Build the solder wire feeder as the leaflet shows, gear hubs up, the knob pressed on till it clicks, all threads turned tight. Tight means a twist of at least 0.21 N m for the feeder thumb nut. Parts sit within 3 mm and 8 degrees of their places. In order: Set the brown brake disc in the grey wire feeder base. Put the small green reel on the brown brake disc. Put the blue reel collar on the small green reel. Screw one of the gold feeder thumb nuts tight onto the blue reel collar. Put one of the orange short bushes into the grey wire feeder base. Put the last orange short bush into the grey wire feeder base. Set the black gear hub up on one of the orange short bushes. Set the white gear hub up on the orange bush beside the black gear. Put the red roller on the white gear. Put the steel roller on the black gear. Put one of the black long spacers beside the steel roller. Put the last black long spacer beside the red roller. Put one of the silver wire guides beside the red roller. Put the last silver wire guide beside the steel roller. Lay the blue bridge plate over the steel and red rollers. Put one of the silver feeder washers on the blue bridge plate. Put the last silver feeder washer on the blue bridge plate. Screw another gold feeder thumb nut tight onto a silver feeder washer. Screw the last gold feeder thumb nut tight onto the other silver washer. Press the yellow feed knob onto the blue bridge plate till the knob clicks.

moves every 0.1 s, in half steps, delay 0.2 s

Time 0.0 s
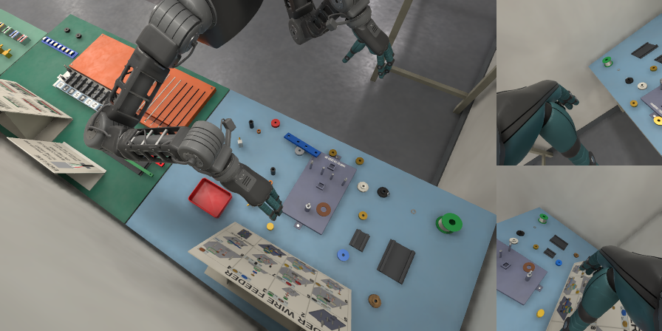C566 R488670302501600499584499446096t515488623i521606624m504606625r487607622e390658344 L568676402499600500416499555096t515512623i521394624m504394625r487393622e532696472

hold
Lm500502500
Li498500500m500519499r500511501
Li496500500m500544485r500542494
Li495500500m502555462r502563467
Lm502540457r503550448
Li498500500m502517470r502522457
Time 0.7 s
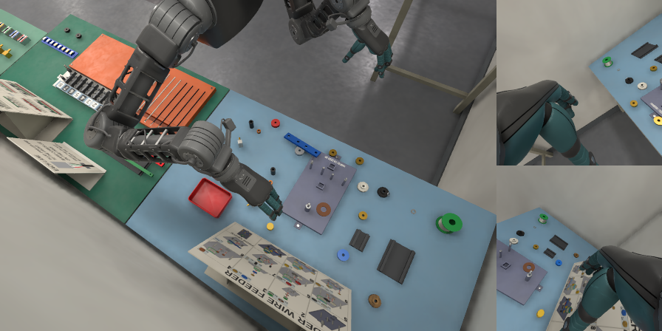C566 R488670302501600499584499446096t515488623i521606624m504606625r487607622e390658344 L568676402499600500416499555076t515512623i517395624m505448599r488451602e532696472

Lr501502478
Lm500501494r500500492
Lm500500495r500500496
R500496500 L500496500
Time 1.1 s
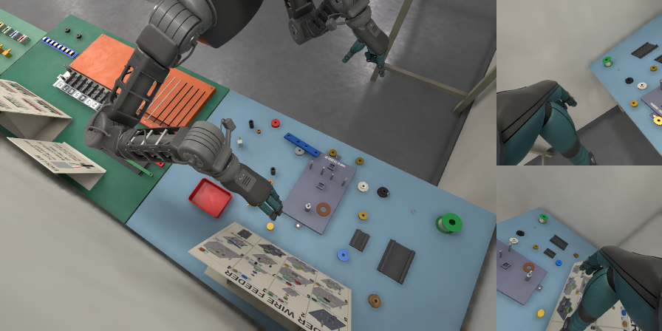C566 R488670302501600499584499446096t515488623i521606624m504606625r487607622e390658344 L568676402499600500416499555072t515512623i515395624m506457578r490460568e532696472

R500484500e500484500 L500484500e500484500
R500468500e500468500 L500468500e500468502
R500452500e500454500 L500452500e500454500
R500444500e502452496 L500446500e502450494
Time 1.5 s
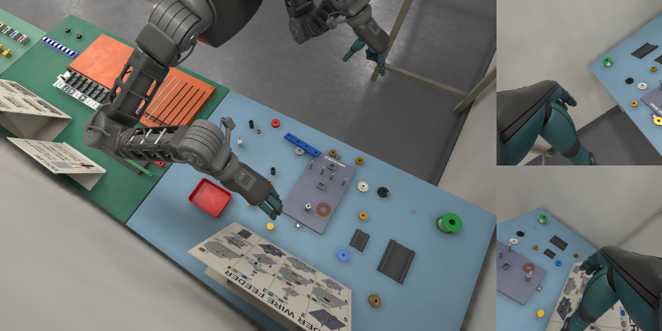C566 R488666302501600499584499446096t515488623i521606624m504606625r487607622e390655344 L568672402499600500416499555072t515512623i515394624m506457574r490460566e532693472

R500444500e502450496 L500444500e504450492
R500452498e500454498 L500452498e502454496
R500458500e500456500 L500458500e500456500
R500458500e500456500 L500458500e500456500
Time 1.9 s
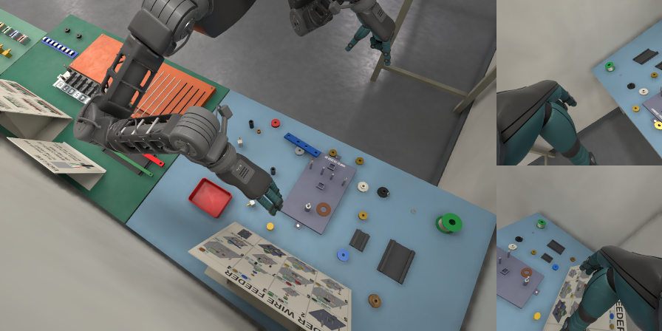C566 R488656302501600499584499446096t515488623i521606624m504606625r487607622e390645344 L568662402499600500416499555072t515512623i515394624m506457574r490460566e533683471

R500458500e500458502 L500458500e500456502
R500456500e500456500 L500456500e500456500
R500458500e500456500 L500458500e500456500
R500464500e498458502 L500462500e498460504
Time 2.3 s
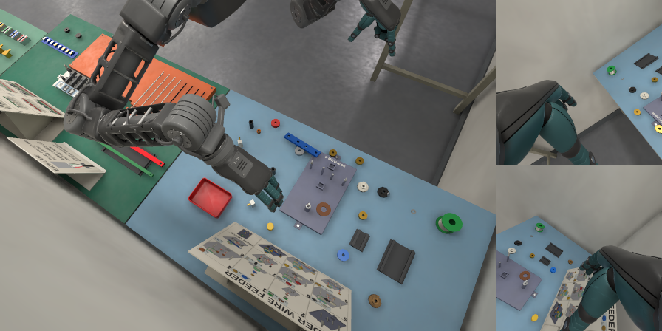C566 R488647302501600499584499446096t515488623i521606624m504606625r487607622e390637344 L568653402499600500416499555072t515512623i515394624m506457574r490460566e533674471

R500476500e498466506 L500474500e496468510
hold
hold
L500502500
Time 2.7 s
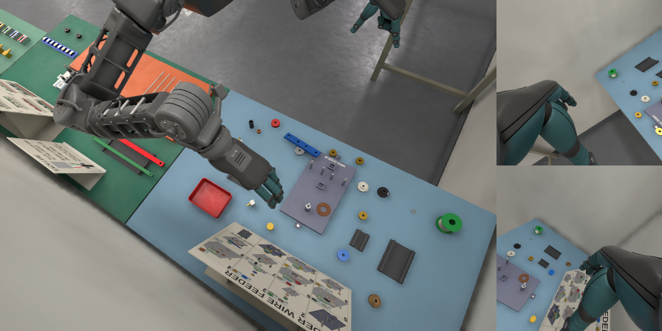C566 R488642302501600499584499446096t515488623i521606624m504606625r487607622e390630344 L568647402499600500416499555072t515512623i515394624m506457574r490460566e532668472

hold
hold
hold
B501500496
B502500489
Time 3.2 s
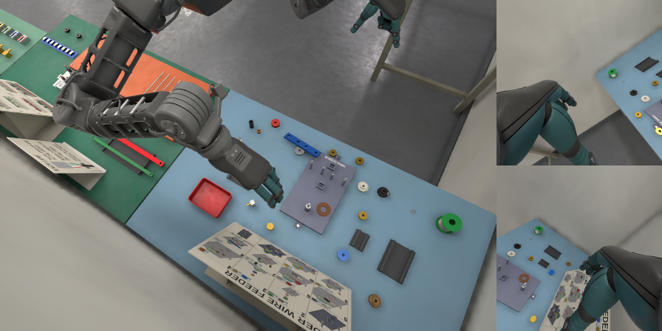C566 R488642302501600499584499446096t515488623i521606624m504606625r487607622e390630344 L568648402499600500416499555072t515512623i515394624m506457574r490460566e532668472

B504500479
B506500469
B509500459
B511501451
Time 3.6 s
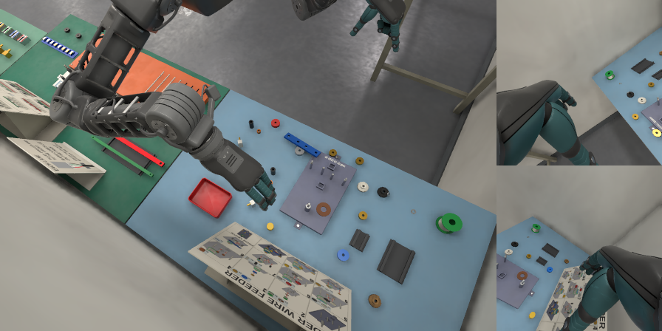C566 R482642301501600499581499441096t515488623i521606624m504606625r487607622e385630348 L566648396499600500419499559072t515512623i515394624m506457574r490460566e534668468

B512501443
B514502435
B515502428
B517503423
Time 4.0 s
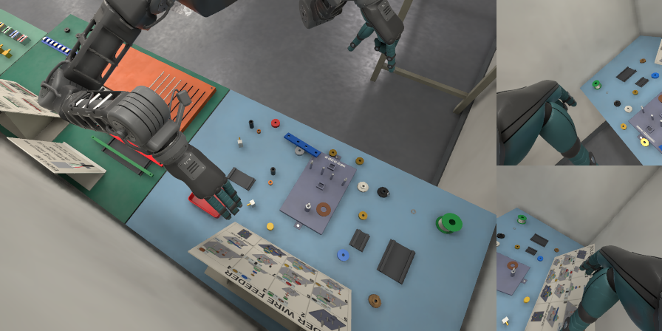C566 R462642298501600499571499430096t515488623i521606624m504606625r487607622e374630359 L560648379499600500429499571072t515512623i515394624m506457574r490460566e540668455

B518505419
B518507415
B518507413
B518508413
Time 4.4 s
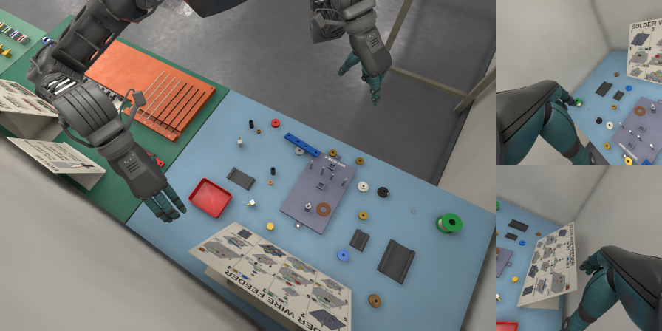C566 R434642300501600499553499416096t515488623i521606624m504606625r487607622e362630380 L548648357499600501447499585072t515512623i515394624m506457574r490460566e545668436

B518510413
B517511414
B516511416
B514511420
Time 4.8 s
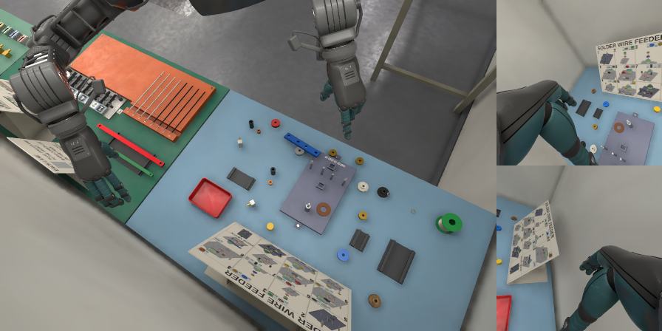C566 R406642311501600499531499405096t515488623i521606624m504606625r487607622e356630406 L530648339499600501469499595072t515512623i515394624m506457574r490460566e546668415

B512511425
B510510432
B509510439
B507509446
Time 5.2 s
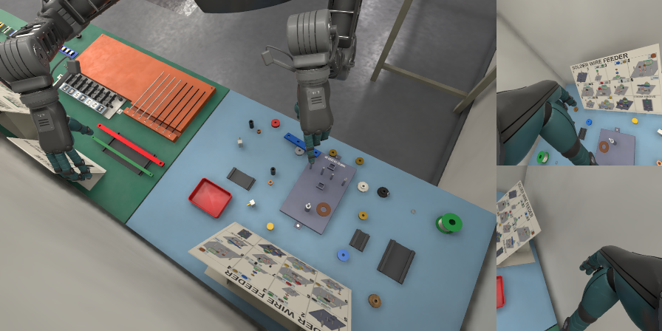C566 R383642329500600499508499400096t515488623i521606624m504606625r487607622e356630430 L511648327500600501492499600072t515512623i515394624m506457574r490460566e545668399

B506508454
B504506463
B503504473
B502503482
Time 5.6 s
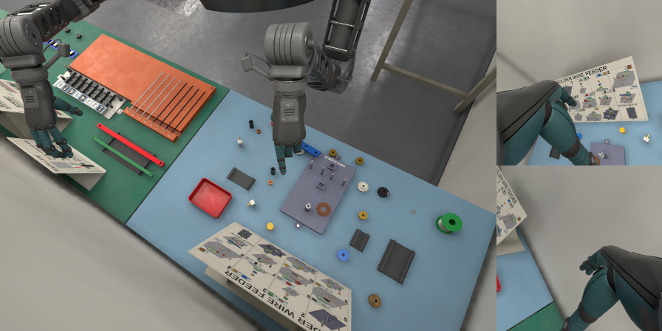C566 R374642340500600499497499400096t515488623i521606624m504606625r487607622e359630446 L501648323500600501503499600072t515512623i515394624m506457574r490460566e542668390

hold
hold
hold
hold
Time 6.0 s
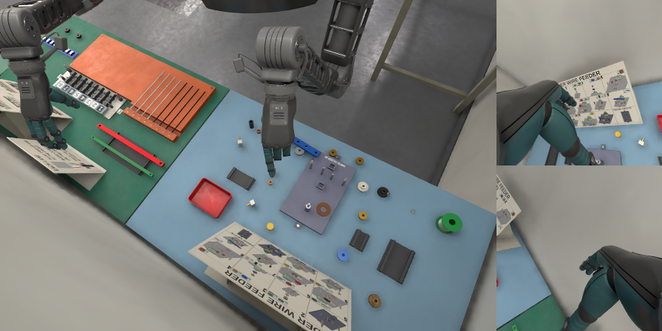C566 R372642343500600499494499400096t515488623i521606624m504606625r487607622e360630450 L498648323500600501507499600072t515512623i515394624m506457574r490460566e541668388

hold
hold
L514512497500498502500t500489502i500511502e524504501
L528528491500496506500t500488501e554510507
L543560486500494510500t500487501i500513500e591518518
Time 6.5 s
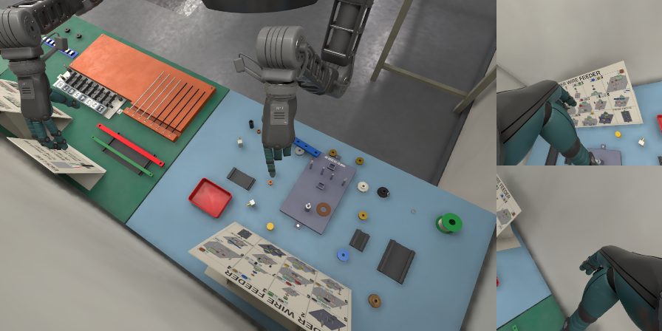C566 R372642343500600499494499400096t515488623i521606624m504606625r487607622e360630450 L498648323499600501507499600071t515512623i515395624m506457574r490460566e543668388

L547586484499492512500t500491496i500511492e617518532
L549606486499492512500t500490491i500511488e626512542
L549608486499492512500t500489485i500504492e601510559
L549608486499492514500t500494490i500503492e571512572
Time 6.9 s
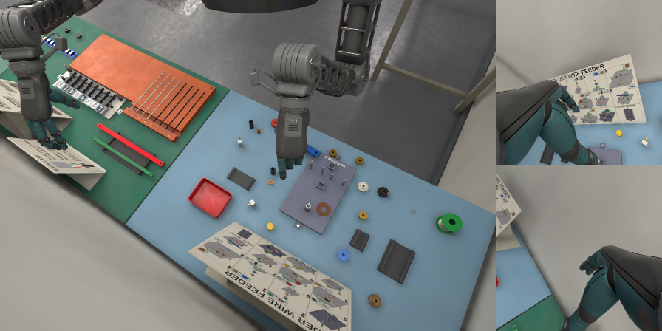C566 R372642343500600499494499400096t515488623i521606624m504606625r487607622e360630450 L507664320492600500501500600042t515493621i516416618m506457574r490460566e564671393

L547608486499490514500i500501499e548512576
L547608486499490514500t500497500i500506497m500500499r500500499e541508572
L549608484499490512500t500499498i500501497m500499500r500499500
L549608484497492512500t500497499i500503499m500500499r500500499
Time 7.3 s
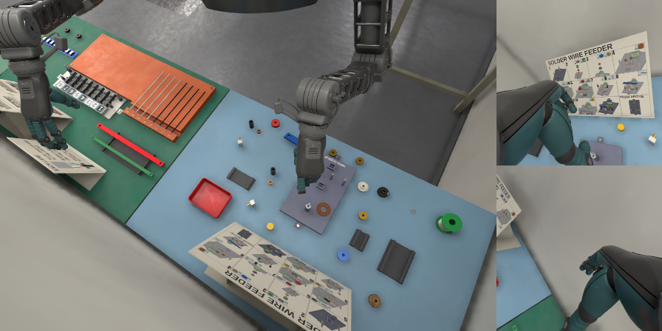C566 R372642343500600499494499400096t515488623i521606624m504606625r487607622e360630450 L515683317484599500495499600034t515487611i515419613m506457574r490460566e576673407

L549608484497492512500t500494498i500505500m500500497r500500497
L549608486497490514500t500501499i500499499m500500501r500500501
L549608486497490514500
L545608486497490512500m500500502r500500502
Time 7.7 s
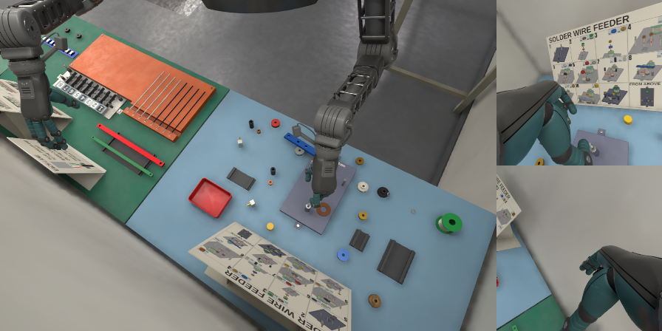C566 R372642343500600499494499400096t515488623i521606624m504606625r487607622e360630450 L525705314476597498490499599027t515482609i516424611m506456572r490460564e581673417

L543606486497492512500
L537596488496492510500
L530584491496492508500
L518566497498494508500
